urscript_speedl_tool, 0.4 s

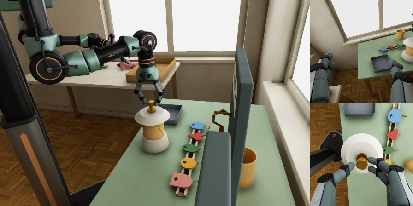R -47 356 736, 0 100 0, 97 0 -25, 30, tips 0 -24 145, 12 23 146, -12 23 146. L -159 254 1164, 91 32 -25, -35 29 -89, 126, tips 0 75 145, 12 -74 147, -12 -74 147. Base. Camera 578, -4 45 89, 100 8 0

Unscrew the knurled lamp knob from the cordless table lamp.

speedl(in_tool([0.005, 0.002, 0.002, 0.01, 0.00, 2.08]), a=5) # right
rq_move(194) # right
set_thumb([0.000, 0.000, 0.000]) # right
set_index([0.000, 0.000, 0.000]) # right
set_middle([0.000, 0.000, 0.000]) # right
speedl(in_tool([0.000, 0.000, 0.000, 0.00, 0.00, 0.00]), a=5) # left
rq_move(0) # left
set_thumb([0.000, 0.000, 0.000]) # left
set_index([0.000, 0.000, 0.000]) # left
set_middle([0.000, 0.000, 0.000]) # left
set_base([0.000, 0.000, 0.000])
